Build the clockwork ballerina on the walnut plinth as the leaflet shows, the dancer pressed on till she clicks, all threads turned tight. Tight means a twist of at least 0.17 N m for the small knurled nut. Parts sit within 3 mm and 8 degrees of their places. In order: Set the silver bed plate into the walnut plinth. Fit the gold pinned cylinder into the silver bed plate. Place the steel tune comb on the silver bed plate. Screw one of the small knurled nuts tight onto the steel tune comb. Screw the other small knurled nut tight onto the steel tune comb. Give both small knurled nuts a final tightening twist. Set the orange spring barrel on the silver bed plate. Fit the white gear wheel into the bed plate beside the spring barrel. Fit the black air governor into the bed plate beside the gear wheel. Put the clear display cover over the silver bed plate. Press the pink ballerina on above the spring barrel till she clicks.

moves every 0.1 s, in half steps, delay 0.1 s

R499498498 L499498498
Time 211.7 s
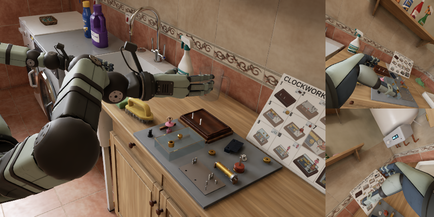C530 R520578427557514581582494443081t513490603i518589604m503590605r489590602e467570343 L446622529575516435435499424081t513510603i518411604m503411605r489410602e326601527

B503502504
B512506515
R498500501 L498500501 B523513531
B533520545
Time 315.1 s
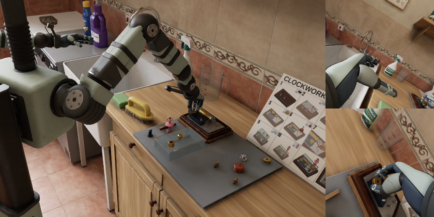C530 R538671538498600499568502573018t512524604i520554605m505555606r491536547e488569491 L415622606593516466466499406081t513510603i518411604m503411605r489410602e304601560

R497500499499604498500
R497498499500606500500
R497498499500606500500
R499498498500606500500
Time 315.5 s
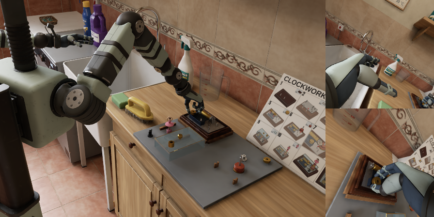C530 R538671538500600500600500506018t513524604i520554605m505555606r491536547e476570503 L415622606593515466466499406081t513510603i518411604m503411605r489410602e304601560

R499498498500606500500
R499498498498604501500
R499498498498604501500
R499498498500606500500
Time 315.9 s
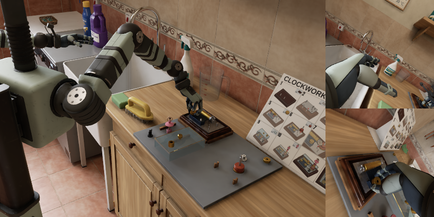C530 R538671538500600499575499434018t513524604i520554605m505555606r491537547e475582512 L415622606593515467466499406081t513510603i518411604m503411605r489410602e304601560

R497500499500592500500
R496500500500552500500
R496498500
R496498500501500502500m500490496
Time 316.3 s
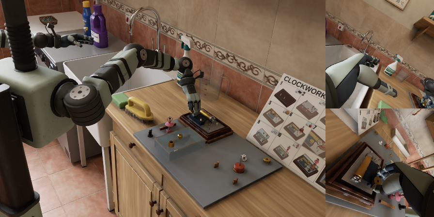C530 R538671538501600499531499405018t513524604i520554605m505555606r491537547e477602519 L416622606593516466466499406081t513510603i518411604m503411605r489410602e304601560

hold
R497498499t500508498i499495499m500493498
Rt500502500i500499500m500498500
Rt500499500i500501500m499500500
Rm500501500
Rt500499499
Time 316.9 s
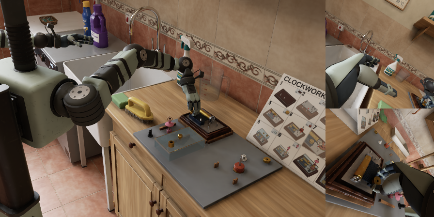C530 R538671538500600499531499405020t513523605i521556606m505557606r491537547e478602519 L415622606593515466466499406081t513510603i518411604m503411605r489410602e304601560

Rt500499500i500500499m500500499
Rt500496500i500503499m500503499
Ri499504499m500504499
hold
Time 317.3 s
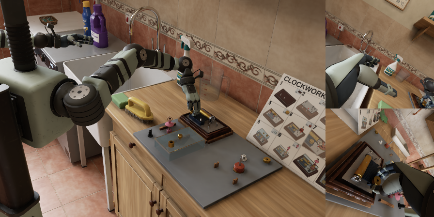C530 R538671538500600499531499405024t513522604i521558605m505559606r491537547e477602519 L415622606593515466466499406081t513510603i518411604m503411605r489410602e304601560

Rt500498500i500501500r500499501
R500500496500488500500i500500501m500499500r500499504
R501500493500450500500t499499500m500499500
R501498491500414500500r500499504e487400473
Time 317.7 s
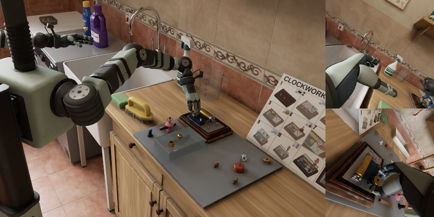C530 R538671539500600499535499406030t513519604i521561605m505562605r492536548e477601519 L415622606593515466466499406081t513510603i518411604m503411605r489410602e304601560

R498496494502396499500r500499504e483392464
R497498497502394499500r500499504
R498500496502396499500t500499500r500499504
R501500497501398502500
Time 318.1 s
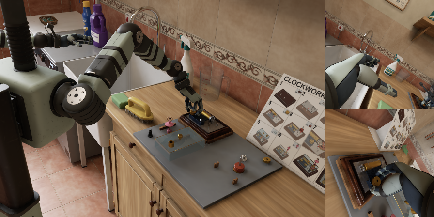C530 R538671538500600499587499451030t513519604i520561606m505561605r492534553e474580511 L415622606593515466466499406081t513510603i518411604m503411605r489410602e304601560

R503500497501396502500
R503500497502396499500
R500498496502398499500
R500498496502396499500
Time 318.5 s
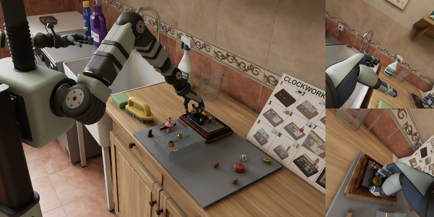C530 R538671538499600499597501525030t513518604i520561606m505561605r492534556e478570501 L415622606593515466466499406081t513510603i518411604m503411605r489410602e304601560

R503498497501396502500
R506498498501396502500
R505500496502396499500
R503500497502394499500
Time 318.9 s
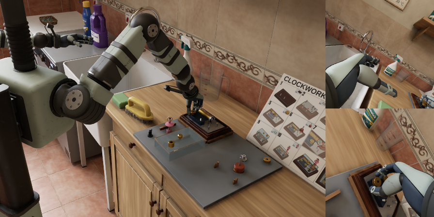C530 R537671538499600499553501585030t513518604i520561606m505561605r492534556e490569489 L415622606593515466466499406081t513510603i518411604m503411605r489410602e304601560

R503500497500394500500
R502500495500396500500
R500500496500396500500
R500500496500408500500
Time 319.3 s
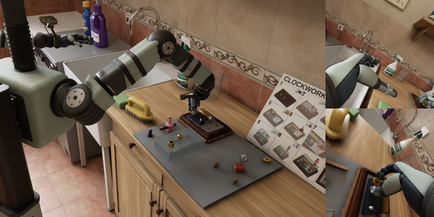C530 R538671538499600500479500598030t513518604i520561606m505561605r492534556e503581483 L415622606593516467466499406081t513510603i518411604m503411605r489410602e304601560

R502500495500446500500
hold
R497498497500498500500
R495498498
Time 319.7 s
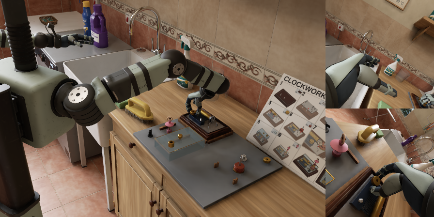C530 R539671538499600499439500580030t513518604i520561606m505561605r492534556e510594482 L416622606593516466466499406081t513510603i518411604m503411605r489410602e304601560

hold
hold
hold
hold
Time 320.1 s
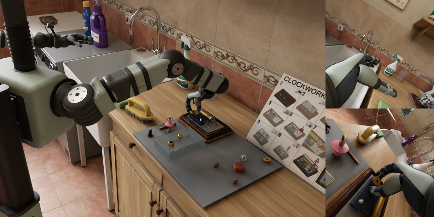C530 R538671538499600499439500580030t513518604i520561606m505561605r492534556e510594482 L415622606593516466466499406081t513510603i518411604m503411605r489410602e304601560

Rt500501500i500497500m500498500
Rt500504500i500494500m500495500
Rm500495500
Rt500504500i500494500m500495500
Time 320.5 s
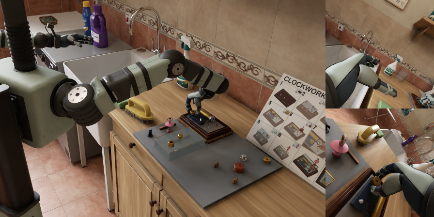C530 R538671538499600499440500580025t513520604i520557606m505558605r492534556e510594482 L415622606593516466466499406081t513510603i518411604m503411605r489410602e304601560

Rt500503501i500494500m500495500
Rt500503501i499499500m500495500
Rt500502499i499497499m500498499
Rt501508497i499495498m500497498r500500498
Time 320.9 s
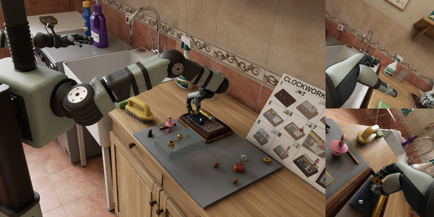C530 R538671538499600499440500580020t513521605i520554606m505554606r492534556e510594482 L415622606593515466466499406081t513510603i518411604m503411605r489410602e304601560

Rt501512496i499492498m500495497
Rt501509497i499494498m500496498r500500497
Rt500508498
Rt500509498r500500498
Rr500500498
Rr500500498
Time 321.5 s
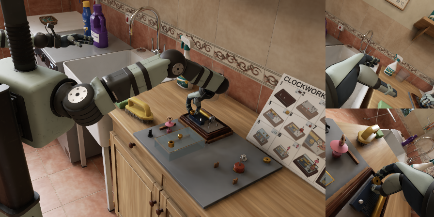C530 R538671538499600499440500580018t513523604i520553605m505554605r492534552e510594482 L415622606593516466466499406081t513510603i518411604m503411605r489410602e304601560

R498498496500510500500r500500498
R497498499501544502500m500495498r500500498
R497498499501580502500t501510497i499493498r500501498
R497498497500600500500r500501498
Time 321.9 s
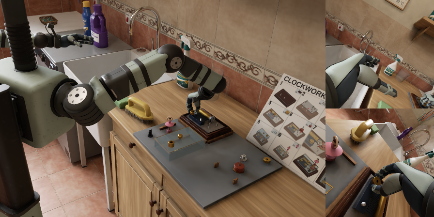C530 R538671538498600500458500591018t512523604i520553605m506554605r492534550e508589483 L416622606593516466466499406081t513510603i518411604m503411605r489410602e304601560

R498498496497604499500t502511497
R498498496497604499500t503512497m499494498r500501499
R499498498499604498500t504512497r500501499
R497500497500604500500i499493498
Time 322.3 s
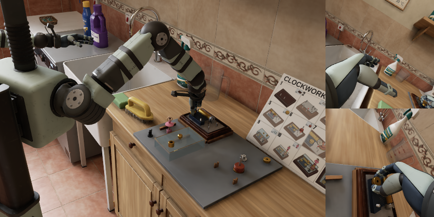C530 R538671538499600499533501595018t511523604i520553605m505555605r492535548e496573486 L415622606593515466466499406081t513510603i518411604m503411605r489410602e304601560

R497500497500604500500r500501499
R497500499498604501500
R497500499498604501500
R497500499500606500500
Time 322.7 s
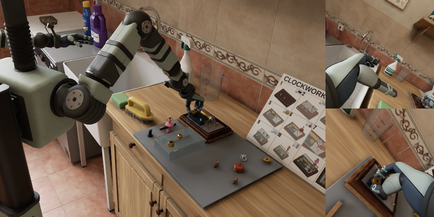C530 R538671537499600499589501546017t512524604i521554605m505554605r492536547e483568496 L415622606593515466466499406081t513510603i518411604m503411605r489410602e304601560

R497500499500606500500
R497500499498606501500
R500500500498606501500
R500500500500606500500
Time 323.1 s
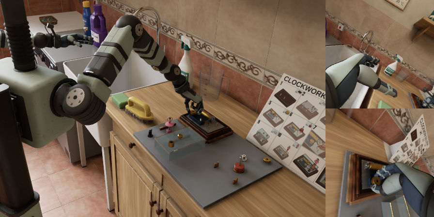C530 R538671537499600499596501471017t513524604i521554606m505554605r492536547e475574507 L415622606593515466466499406081t513510603i518411604m503411605r489410602e304601560

R499500498500604500500
R501500497498604501500
R500500500498596501500
R498500501500560500500
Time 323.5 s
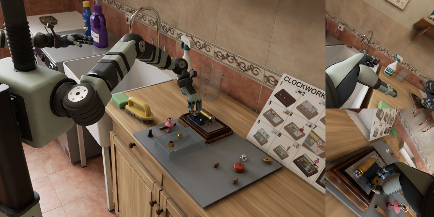C530 R538671538500600499548499412017t512523604i521553605m505554605r492536547e477592516 L415622606593515467466499406081t513510603i518411604m503411605r489410602e304601560

hold
hold
Ri498491497
Rt502508498i498493498m500495498
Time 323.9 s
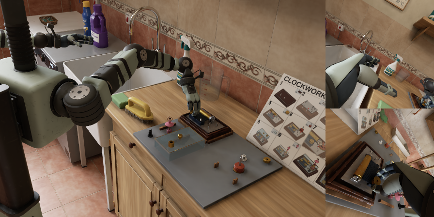C530 R538671538500600499531499405017t512524604i521554606m505554605r492536547e478602519 L415622606593515466466499406081t513510603i518411604m503411605r489410602e304601560

Rt501503499i499498499m500498499
Rt500499500i500501500m500501500
hold
Rt500499500
R499500498500500500500t500499500i500500499m500501500
Rt500496500i500502500m500502500
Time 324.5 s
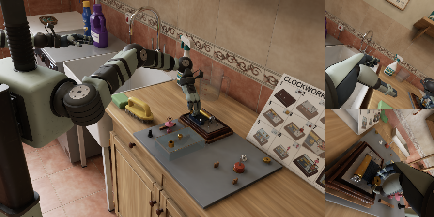C530 R538671538500600499532499405021t512523604i521556606m505557605r492536547e478602519 L415622606593515466466499406081t513510603i518411604m503411605r489410602e304601560

Ri500504500m500504500
Ri500504500m500504499
Ri500502500
R500498494501494502500i499502500m500501500r500499503
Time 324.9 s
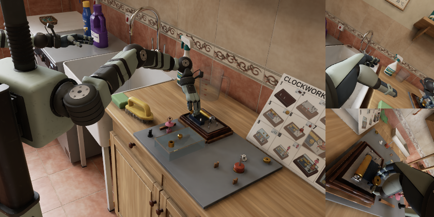C530 R538671539500600499532499405028t512520604i521559606m505560605r492536547e478603519 L415622606593515466466499406081t513510603i518411604m503411605r489410602e304601560

R501498493501458502500t501499501i499501500r500498505
R501498493502418499500m500499501r500498506e489402474
R498496494502400499500i499500500r500499505
R496498495502396499500r500499504
